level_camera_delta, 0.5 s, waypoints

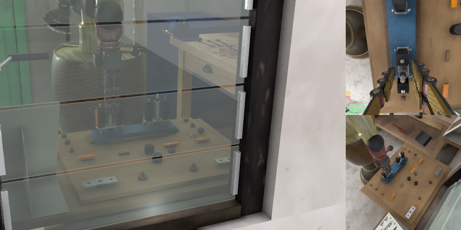R -185 467 1363, -1 100 1, 40 1 -92, 33. Base. Camera 596, 1 34 94, 100 -2 0

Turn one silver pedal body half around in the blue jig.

R500504501500500500500 B500500500
